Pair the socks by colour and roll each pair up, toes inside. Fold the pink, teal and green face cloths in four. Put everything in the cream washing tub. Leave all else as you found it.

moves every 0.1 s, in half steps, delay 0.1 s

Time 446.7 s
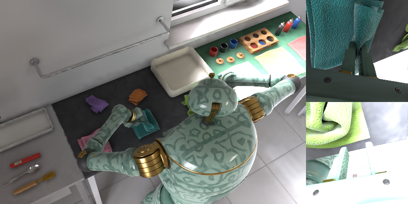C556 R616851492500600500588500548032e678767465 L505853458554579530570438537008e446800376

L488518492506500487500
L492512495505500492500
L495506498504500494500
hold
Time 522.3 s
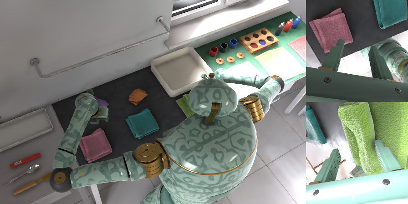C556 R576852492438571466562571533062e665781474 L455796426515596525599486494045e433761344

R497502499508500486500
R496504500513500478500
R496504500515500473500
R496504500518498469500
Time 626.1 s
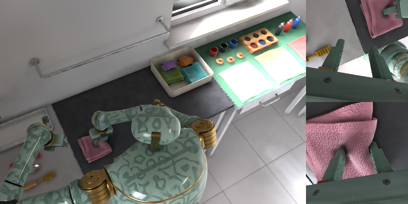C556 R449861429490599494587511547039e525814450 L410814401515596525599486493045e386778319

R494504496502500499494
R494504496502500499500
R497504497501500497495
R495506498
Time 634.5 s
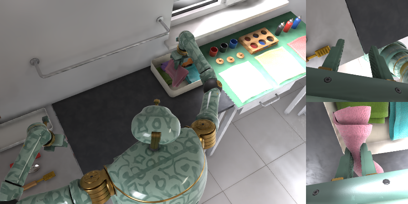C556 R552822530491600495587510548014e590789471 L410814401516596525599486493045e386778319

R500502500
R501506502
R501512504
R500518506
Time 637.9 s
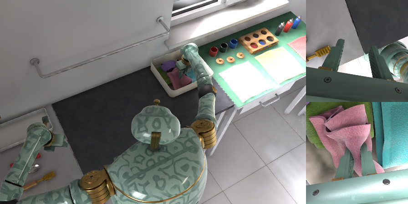C556 R562851538490599495588511547014e585799470 L410814401516596525599486493045e386778319

R520498512
R520498512
R517500511
R515502507
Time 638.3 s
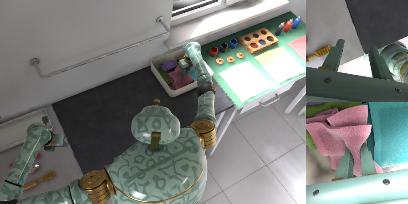C556 R566850540490599495588511547014e583796471 L410814401516596525599486493045e386778319

R511500506
R508500505
hold
hold
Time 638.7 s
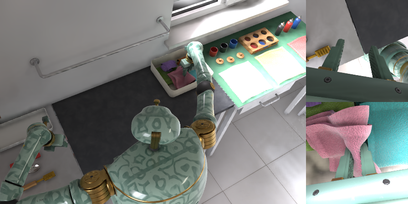C556 R569851542490599495588511547014e582794472 L410814401516596525599486493045e386778319

hold
hold
R499500498502500495500
R499502498505500492500
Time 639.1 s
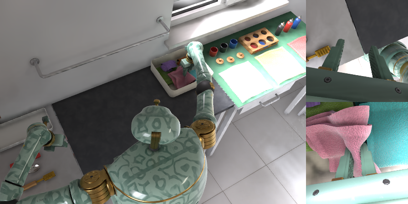C556 R569851542491599495588510547014e581794472 L410814401516596525599486493045e386778319

R499504498506500489500
R499506498505500490500
hold
R500500500501500497500
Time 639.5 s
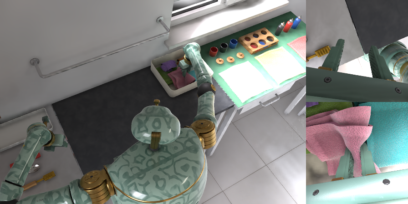C556 R569852542498600499588503548013e583797471 L410814401516596525599486493045e386778319

R500498500
hold
R500500500502500499510
hold
hold
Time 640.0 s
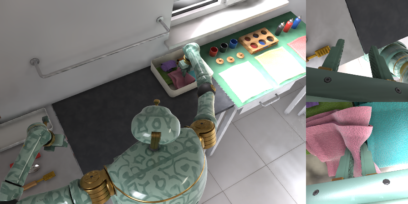C556 R568852542498600499588502548024e584797471 L410814401516596525599486493045e386778319

R501498497499500498490
R501498497499500498496
R503498501500500500500
R505498502500500500505
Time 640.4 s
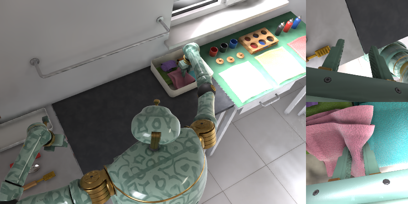C556 R569852542499600499588501548020e584798471 L410814401516596525599486493045e386778319

R505500502
R505500502500500500506
R508500503
R508498503500500500506
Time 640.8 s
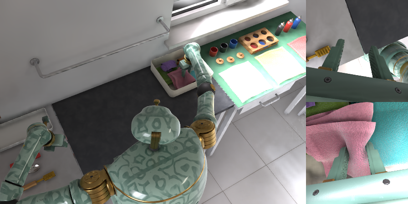C556 R570852543499600499588501547032e583797471 L410814401516596525599486493045e386778319

R507498502
R505500502500500500506
R508500503
R506498504500500500506
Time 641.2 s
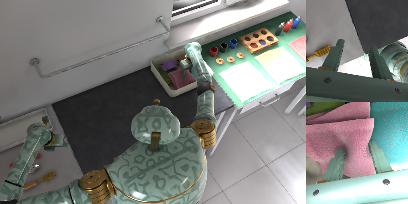C556 R571852543499600499588502548044e582796472 L410814401516596525599486493045e386778319

R505498502
R505500502500500500506
R508500503
R508498503
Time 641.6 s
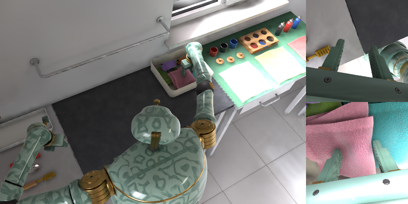C556 R572852544499600499588502547056e581794472 L410814401516596525599486493045e386778319

hold
hold
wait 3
R501490497
R501478497500500500503
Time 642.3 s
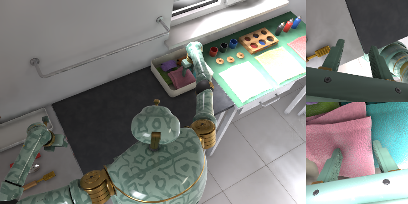C556 R573852544499600499588502547056e581794473 L410814401516596525599486493045e386778319

R498464494
R495452491501500502508
R492442484
R488434475500500500516
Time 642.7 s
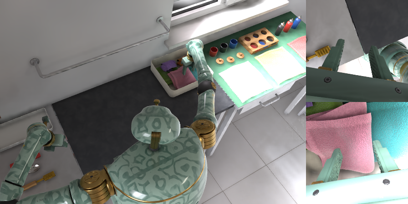C556 R573846543498600499588502547056e584794472 L410814401516596525599486493045e386778319

R482436464
R475440458500498500506
R470446454
R468452450498500501505
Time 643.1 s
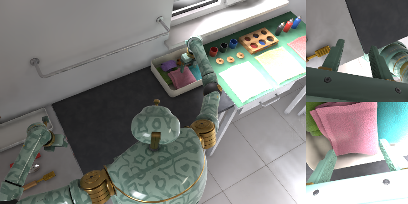C556 R569833537499600500588501548078e592794469 L410814401516596525599486493045e386778319

R464462445
R461468442
R457476437
R454480436498500501505
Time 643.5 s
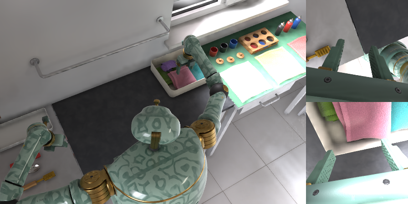C556 R562824526499600500588501548083e599792467 L410814401516596525599486493045e386778319

R454484436
R454484436498500501503
R453484434
R454484436498500501503
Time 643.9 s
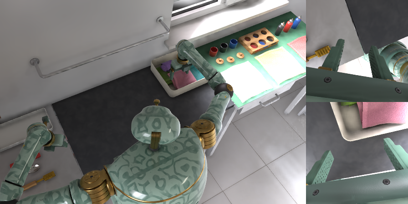C556 R552820513499600500588501548091e603789466 L410814401516596525599486493045e386778319

R454484436
R454484436499500503503e495492504
R454484436e490494506
R454486436
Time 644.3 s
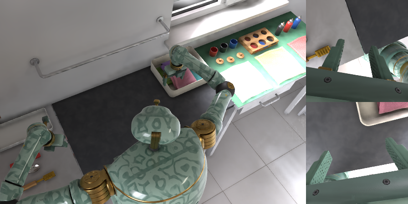C556 R543817501499600501588501548097e604786466 L410814401516596525599486493045e386778319

R460486445
R466488451498500501503
R476490464
R483494477
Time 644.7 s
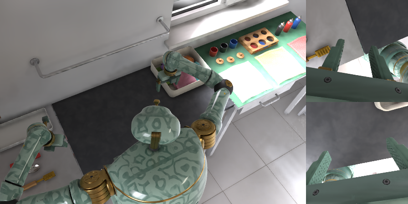C556 R534814489499600500588501548100e601784468 L410814401516596525599486493045e386778319

R491496488
hold
hold
hold
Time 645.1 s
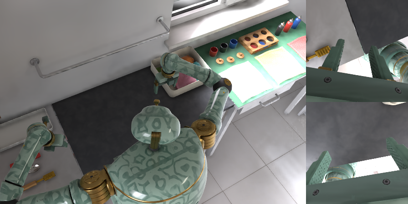C556 R532814486498600500588501548100e600783469 L410814401516596525599486493045e386778319

hold
hold
hold
hold
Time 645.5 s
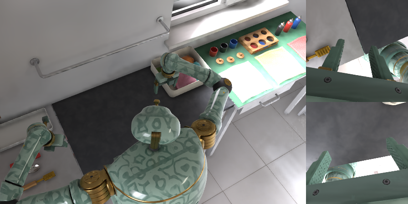C556 R532814486498600500588502548100e600783469 L410814401516596525599486493045e386778319

hold
hold
hold
hold
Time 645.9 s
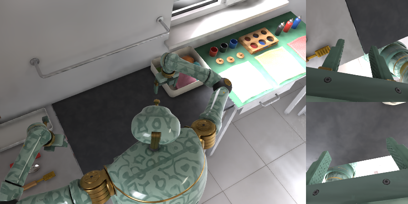C556 R532814486498600500588502548100e600783469 L410814401516596525599486493045e386778319

done
